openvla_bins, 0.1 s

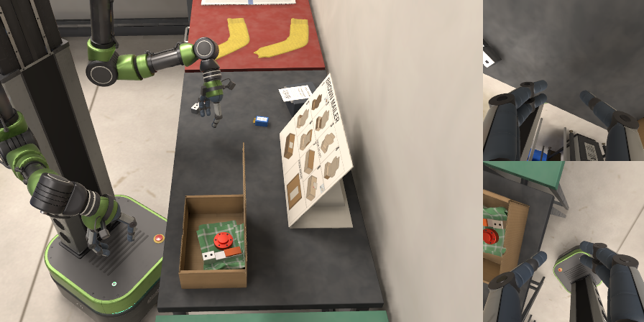R -316 208 1205, 17 74 66, -89 40 -21, 50, tips 0 -34 146, 12 33 147, -12 32 146. L -108 -149 1630, -13 75 65, 48 62 -62, 50, tips 0 34 145, 12 -33 147, -12 -33 147. Base. Camera 1151, -1 -70 -71

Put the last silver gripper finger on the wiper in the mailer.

128 128 128 128 128 128 102 128 128 128 128 128 128 128 128 128 122 111 144 129 119 117 102 128 128 128 128 128 128 128 128 128 128 128 128
